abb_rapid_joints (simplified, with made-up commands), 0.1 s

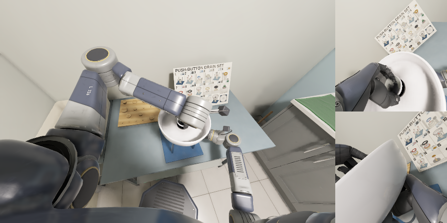R joints 58 10 -62 86 92 -74 -2, 403 6 138, -42 90 -14, 91 42 0, 13, tips 15 28 124, 15 67 125, 7 45 62, -10 43 56, -22 42 51. L joints 9 99 -93 112 65 -102 118, 402 10 234, 0 0 -100, -95 -30 0, 51, tips 15 -14 124, 24 -79 125, 6 -81 125, -10 -40 63, -21 -39 57. Torso joints 626. Base. Head 13 52. Camera 107 16 660, 60 14 -79, 23 -97 0
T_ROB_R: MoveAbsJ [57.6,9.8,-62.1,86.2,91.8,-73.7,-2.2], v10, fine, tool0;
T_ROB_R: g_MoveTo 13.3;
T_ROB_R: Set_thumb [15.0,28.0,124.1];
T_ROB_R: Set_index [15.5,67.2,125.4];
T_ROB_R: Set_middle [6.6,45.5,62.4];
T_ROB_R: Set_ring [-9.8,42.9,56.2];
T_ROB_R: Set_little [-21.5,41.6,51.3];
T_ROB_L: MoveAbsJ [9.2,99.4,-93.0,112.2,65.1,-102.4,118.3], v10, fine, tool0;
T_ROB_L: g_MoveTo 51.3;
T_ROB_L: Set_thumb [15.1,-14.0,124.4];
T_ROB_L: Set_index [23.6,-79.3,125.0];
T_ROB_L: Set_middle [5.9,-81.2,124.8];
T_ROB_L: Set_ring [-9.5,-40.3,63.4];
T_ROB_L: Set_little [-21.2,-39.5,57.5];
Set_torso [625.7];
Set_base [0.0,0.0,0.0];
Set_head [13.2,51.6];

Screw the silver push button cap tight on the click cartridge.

T_ROB_R: MoveAbsJ [57.5,9.8,-62.2,86.1,91.8,-73.6,-2.3], v10, fine, tool0;
T_ROB_R: g_MoveTo 0.4;
T_ROB_R: Set_thumb [18.8,63.5,108.7];
T_ROB_R: Set_index [21.2,32.2,109.3];
T_ROB_R: Set_ring [-10.0,42.6,55.9];
T_ROB_R: Set_little [-21.8,41.6,51.6];
T_ROB_L: MoveAbsJ [18.1,99.7,-92.4,117.9,61.0,-89.1,99.8], v400, fine, tool0;
T_ROB_L: g_MoveTo 36.3;
T_ROB_L: Set_thumb [16.1,-34.9,120.4];
T_ROB_L: Set_index [22.8,-69.6,123.4];
T_ROB_L: Set_middle [5.9,-70.2,122.8];
T_ROB_L: Set_ring [-9.5,-40.3,60.4];
T_ROB_L: Set_little [-20.3,-40.5,55.5];
Set_torso [626.6];
